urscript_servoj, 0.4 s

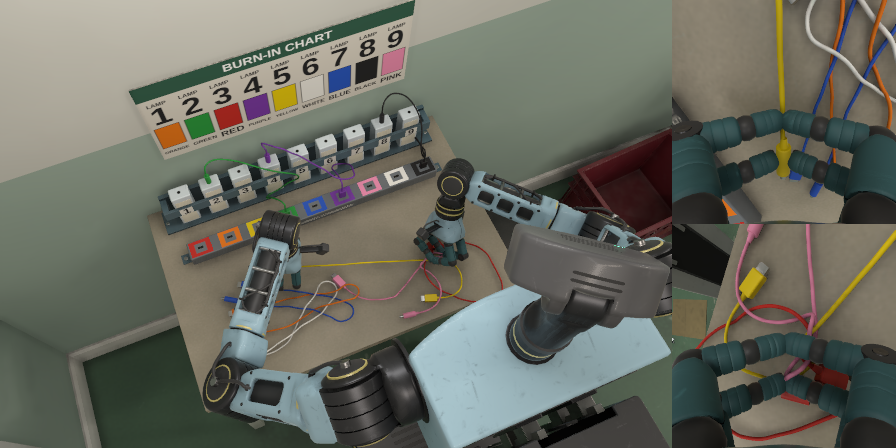R joints 26 25 -48 90 65 -99 25, 342 -81 827, -44 27 -86, 87 38 -32, 0, tips 19 -4 109, 19 6 110, -19 7 110, -19 -5 109. L joints 27 42 -43 99 48 -92 17, 445 238 845, 0 0 -100, -94 33 0, 0, tips 19 5 108, 19 -7 109, -19 -11 108, -19 11 108. Torso joints 772. Base. Camera -32 303 2125, 39 -14 -91, -37 -93 -1
servoj([0.4510, 0.4352, -0.8331, 1.5703, 1.1354, -1.7243, 0.4439]) # right
rq_move(255) # right
set_thumb([0.019, -0.004, 0.109]) # right
set_index([0.019, 0.006, 0.110]) # right
set_middle([-0.019, 0.007, 0.110]) # right
set_ring([-0.019, -0.005, 0.109]) # right
servoj([0.4688, 0.7267, -0.7421, 1.7243, 0.8348, -1.6061, 0.3052]) # left
rq_move(255) # left
set_thumb([0.019, 0.005, 0.108]) # left
set_index([0.019, -0.007, 0.109]) # left
set_middle([-0.019, -0.011, 0.108]) # left
set_ring([-0.019, 0.011, 0.108]) # left
set_torso([0.772])
set_base([0.000, 0.000, 0.0000])

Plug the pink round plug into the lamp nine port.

servoj([0.4380, 0.4701, -0.8170, 1.5993, 1.1495, -1.7324, 0.4356]) # right
set_thumb([0.019, 0.002, 0.104]) # right
set_index([0.019, -0.005, 0.101]) # right
set_middle([-0.019, -0.004, 0.101]) # right
set_ring([-0.019, 0.004, 0.102]) # right
servoj([0.4688, 0.7276, -0.7410, 1.7238, 0.8356, -1.6060, 0.3041]) # left
set_thumb([0.019, 0.002, 0.105]) # left
set_index([0.019, 0.000, 0.103]) # left
set_middle([-0.019, -0.005, 0.104]) # left
set_ring([-0.019, 0.005, 0.104]) # left
set_base([0.000, 0.000, 0.0001])
